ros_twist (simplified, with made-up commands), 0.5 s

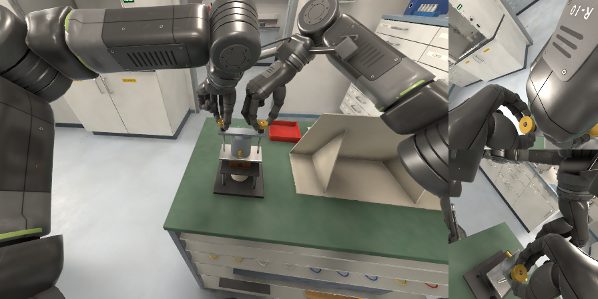R 492 52 234, -1 0 -100, -56 83 0, 21, tips 15 27 124, 24 64 126, 6 62 125, -10 40 61, -21 40 55. L 473 150 235, 0 0 -100, -79 -61 0, 22, tips 15 -26 124, 24 -63 125, 7 -63 125, -10 -40 65, -21 -40 58. Base. Head 18 37. Camera 117 28 464, 71 24 -66, 30 -95 -2

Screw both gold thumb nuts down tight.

right_twist: {linear: {x: 0.000, y: -0.002, z: 0.001}, angular: {x: 0.00, y: -0.01, z: -1.77}}
right_gripper: {position: 0.006}
right_thumb: {thumb_x: 0.000, thumb_y: 0.010, thumb_z: -0.003}
right_index: {index_x: 0.000, index_y: -0.007, index_z: -0.001}
right_middle: {middle_x: 0.000, middle_y: -0.004, middle_z: -0.001}
right_ring: {ring_x: 0.000, ring_y: 0.002, ring_z: -0.008}
right_little: {little_x: -0.002, little_y: 0.002, little_z: -0.008}
left_twist: {linear: {x: -0.001, y: -0.001, z: -0.001}, angular: {x: 0.00, y: 0.01, z: -1.85}}
left_gripper: {position: 0.006}
left_thumb: {thumb_x: -0.001, thumb_y: -0.009, thumb_z: -0.002}
left_index: {index_x: -0.001, index_y: 0.007, index_z: -0.002}
left_middle: {middle_x: -0.001, middle_y: 0.006, middle_z: -0.002}
left_ring: {ring_x: 0.000, ring_y: 0.000, ring_z: -0.008}
left_little: {little_x: 0.000, little_y: -0.003, little_z: -0.004}
cmd_vel: {linear: {x: 0.000, y: 0.000}, angular: {z: 0.000}}
head: {pan: 0.00, tilt: 0.00}
